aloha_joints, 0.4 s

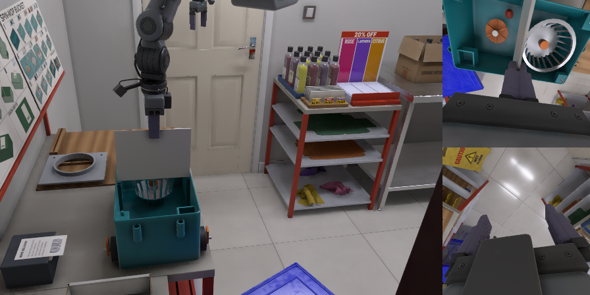R joints 102 49 -118 95 -70 6 136, 502 -329 389, 0 0 -100, 0 -100 0, 94. L joints 37 122 -109 105 -20 11 -64, 20 677 315, 2 2 -100, 65 -76 0, 3. Torso joints 752. Base. Camera -586 1430 795, 41 -78 -48, -88 -48 4
[0.650, 2.130, -1.897, 1.824, -0.346, 0.184, -1.113, 0.04, 1.773, 0.856, -2.066, 1.665, -1.219, 0.100, 2.366, 1.00, 0.752, 0.000, 0.000, 0.000]

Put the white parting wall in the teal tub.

[0.640, 2.097, -1.876, 1.792, -0.378, 0.207, -1.104, 0.00, 1.773, 0.856, -2.066, 1.665, -1.219, 0.100, 2.366, 1.00, 0.752, 0.000, 0.000, 0.000]
